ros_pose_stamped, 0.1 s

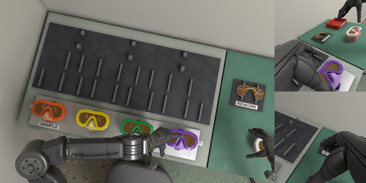R 482 -319 191, -1 46 -89, 100 3 0, 81, tips 12 -9 104, 18 87 105, 3 88 106, -10 88 102, -23 85 88. L 416 -34 193, -27 -49 -83, -85 53 -3, 61, tips 12 11 103, 13 -90 104, 5 -36 62, -8 -34 55, -18 -33 49. Base. Camera 446 115 1146, 14 2 -99, 21 -98 1
right_pose: {position: {x: 0.4824, y: -0.3188, z: 0.1906}, orientation: {x: -0.678, y: -0.696, z: -0.163, w: 0.170}}
right_gripper: {position: 0.0806}
right_thumb: {thumb_x: 0.0123, thumb_y: -0.0087, thumb_z: 0.1038}
right_index: {index_x: 0.0176, index_y: 0.0871, index_z: 0.1049}
right_middle: {middle_x: 0.0033, middle_y: 0.0877, middle_z: 0.1055}
right_ring: {ring_x: -0.0104, ring_y: 0.0882, ring_z: 0.1023}
right_little: {little_x: -0.0231, little_y: 0.0846, little_z: 0.0876}
left_pose: {position: {x: 0.4162, y: -0.0344, z: 0.1929}, orientation: {x: 0.461, y: -0.838, z: 0.155, w: 0.247}}
left_gripper: {position: 0.0612}
left_thumb: {thumb_x: 0.0124, thumb_y: 0.0109, thumb_z: 0.1031}
left_index: {index_x: 0.0130, index_y: -0.0896, index_z: 0.1036}
left_middle: {middle_x: 0.0052, middle_y: -0.0362, middle_z: 0.0620}
left_ring: {ring_x: -0.0081, ring_y: -0.0339, ring_z: 0.0555}
left_little: {little_x: -0.0182, little_y: -0.0332, little_z: 0.0494}
base: {forward: 0.0000, left: 0.0000, turn_left: 0.000}

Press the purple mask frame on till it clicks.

right_pose: {position: {x: 0.4825, y: -0.3190, z: 0.1902}, orientation: {x: -0.678, y: -0.696, z: -0.163, w: 0.169}}
right_thumb: {thumb_x: 0.0121, thumb_y: -0.0087, thumb_z: 0.1035}
right_index: {index_x: 0.0175, index_y: 0.0865, index_z: 0.1047}
right_middle: {middle_x: 0.0034, middle_y: 0.0879, middle_z: 0.1055}
right_ring: {ring_x: -0.0103, ring_y: 0.0886, ring_z: 0.1023}
right_little: {little_x: -0.0235, little_y: 0.0863, little_z: 0.0865}
left_pose: {position: {x: 0.4154, y: -0.0326, z: 0.1965}, orientation: {x: 0.461, y: -0.838, z: 0.154, w: 0.248}}
left_gripper: {position: 0.0616}
left_thumb: {thumb_x: 0.0127, thumb_y: 0.0105, thumb_z: 0.1033}
left_index: {index_x: 0.0128, index_y: -0.0900, index_z: 0.1039}
left_middle: {middle_x: 0.0052, middle_y: -0.0363, middle_z: 0.0613}
left_ring: {ring_x: -0.0081, ring_y: -0.0340, ring_z: 0.0556}
left_little: {little_x: -0.0180, little_y: -0.0332, little_z: 0.0492}
